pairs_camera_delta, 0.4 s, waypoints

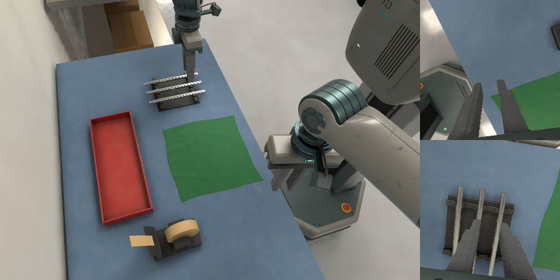R -69 -228 913, -5 54 84, 31 81 -50, 30. L 162 98 615, -5 55 84, -100 2 -7, 24. Base. Camera 756, 5 -54 -84

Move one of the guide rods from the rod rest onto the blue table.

R: position x=+0 y=+0 z=+0 rotation rx=-0.1 ry=-0.1 rz=+0.1 | L: position x=+11 y=+3 z=+9 rotation rx=+0.7 ry=-7.9 rz=-12.2 | base forward=+0 left=+0 turn_left=+0.0
